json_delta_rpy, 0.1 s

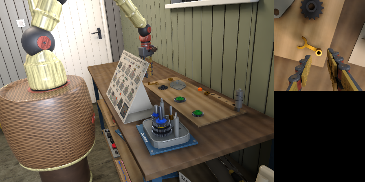R 503 436 90, 0 -1 -100, -80 -59 0, 35. Base. Camera 428 -910 494, -1 93 -36, 99 -3 -10

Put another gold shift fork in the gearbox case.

{"arm": {"position": {"x": -0.3, "y": -0.3, "z": -4.4}}}
